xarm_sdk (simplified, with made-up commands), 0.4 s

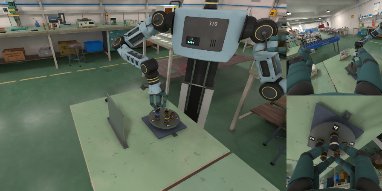R 289 -116 101, 3 36 -93, -100 8 0, 20, tips 18 -18 131, 19 18 131, -19 8 127, -19 -6 127. L 309 290 476, 49 -87 -7, -87 -47 -16, 112, tips 19 66 131, 19 -66 131, -19 -66 131, -19 66 131. Base. Camera 975 134 596, -76 -40 -51, -47 88 2
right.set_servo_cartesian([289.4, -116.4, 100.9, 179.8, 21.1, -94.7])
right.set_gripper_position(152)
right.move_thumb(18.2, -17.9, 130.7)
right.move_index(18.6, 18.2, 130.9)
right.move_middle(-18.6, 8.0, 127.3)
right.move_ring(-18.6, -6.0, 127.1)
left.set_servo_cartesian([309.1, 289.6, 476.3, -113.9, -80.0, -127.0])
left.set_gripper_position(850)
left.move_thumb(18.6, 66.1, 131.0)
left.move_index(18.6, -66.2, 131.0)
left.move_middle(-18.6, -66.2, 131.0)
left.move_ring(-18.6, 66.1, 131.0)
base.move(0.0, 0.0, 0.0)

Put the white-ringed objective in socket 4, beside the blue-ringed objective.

right.set_servo_cartesian([279.5, -119.3, 105.1, 180.1, 20.7, -57.2])
right.set_gripper_position(275)
right.move_thumb(18.2, -26.9, 130.8)
right.move_index(18.6, 25.2, 131.0)
right.move_middle(-18.6, 22.8, 130.3)
right.move_ring(-18.6, -22.9, 130.1)
left.set_servo_cartesian([309.6, 289.6, 476.1, -113.7, -80.0, -127.2])
base.move(0.0, 0.1, 0.0)
